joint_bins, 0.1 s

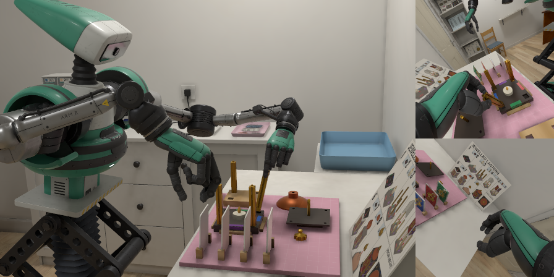R joints 76 95 -51 122 92 -68 14, 441 -345 264, 0 0 -100, 97 26 0, 24, tips 15 27 124, 23 66 125, 6 66 125, -10 40 66, -22 39 60. L joints 65 40 -45 73 112 -92 -58, 511 159 146, -25 -23 -94, -3 97 -23, 3, tips 15 -34 124, 15 -60 125, 6 -45 63, -10 -42 56, -22 -42 51. Torso joints 239. Base. Camera 700 -1192 585, -25 94 -24, 97 25 -4

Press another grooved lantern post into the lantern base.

128 128 128 128 128 128 128 64 128 128 128 128 128 128 128 128 128 128 128 128 128 128 128 128 128 128 128 128 128 128 0 128 128 128 128 128 128 128 128 128 128 128 128 128 128 128 128 128 128 128
